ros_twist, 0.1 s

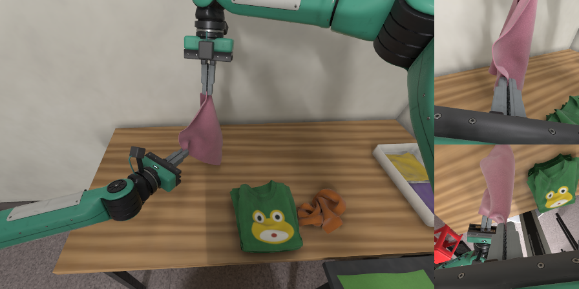R 611 -3 1145, -30 7 -95, -22 -98 -1, 3. L 545 76 975, 80 -58 -18, -59 -81 -4, 2. Base. Head -3 46. Camera 137 -3 1432, 69 -4 -72, -5 -100 0

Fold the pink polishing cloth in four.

right_twist: {linear: {x: -0.006, y: -0.004, z: -0.023}, angular: {x: -0.05, y: -0.14, z: 0.23}}
right_gripper: {position: 0.002}
left_twist: {linear: {x: 0.014, y: 0.041, z: 0.021}, angular: {x: -0.19, y: 0.01, z: -0.61}}
left_gripper: {position: 0.003}
cmd_vel: {linear: {x: 0.000, y: 0.000}, angular: {z: 0.00}}
head: {pan: 0.00, tilt: 0.00}
